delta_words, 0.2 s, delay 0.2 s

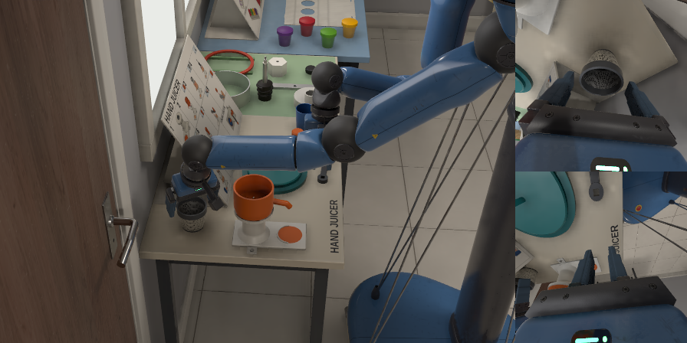R 166 1091 1393, -2 97 -26, 100 0 -8, 28. L -154 1136 1290, -15 94 31, -90 0 -44, 94. Base. Camera 1984, 0 63 78, 100 -1 0

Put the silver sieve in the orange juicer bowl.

R right 0 L right 0 close 28 B500500500
